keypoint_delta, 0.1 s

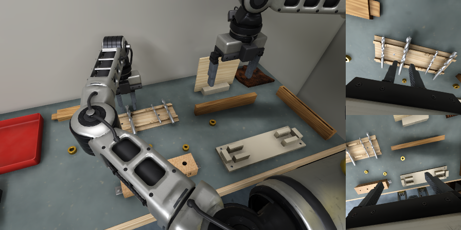R 170 341 456, 0 100 0, 94 0 34, 110. L -143 505 493, 7 98 -20, 94 0 34, 31. Base. Camera 577, 2 74 67, 100 -3 0

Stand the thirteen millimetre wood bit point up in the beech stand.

R500500500 L501525495505500501496500498 B500500500
